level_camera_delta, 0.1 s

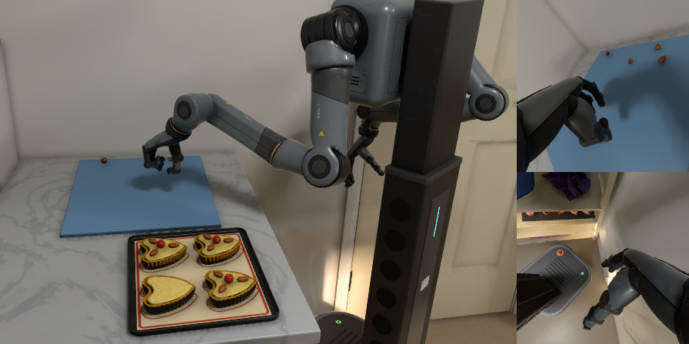R 365 650 1562, 37 84 -39, -75 52 41, 96, tips 17 -13 122, 29 106 123, 6 107 125, -18 107 121. L -229 543 1287, 1 100 0, 91 -1 -41, 11, tips 17 -27 107, 26 -66 109, 6 -44 74, -13 -40 66. Base. Camera 1432, 1 38 92, 100 -4 0

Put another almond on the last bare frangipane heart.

R500500500 L495500553500483500499t500500500i500500500m500500500r500500500 B500500500
